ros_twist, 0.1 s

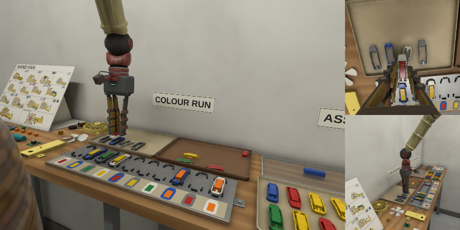R 599 156 65, -4 -1 -100, -6 -100 1, 22. Base. Camera 85 -257 267, 90 38 -22, 40 -92 4

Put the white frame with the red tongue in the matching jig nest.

twist: {linear: {x: -0.222, y: 0.114, z: -0.024}, angular: {x: 0.01, y: 0.10, z: 0.11}}
gripper: {position: 0.013}
cmd_vel: {linear: {x: 0.000, y: 0.000}, angular: {z: 0.00}}
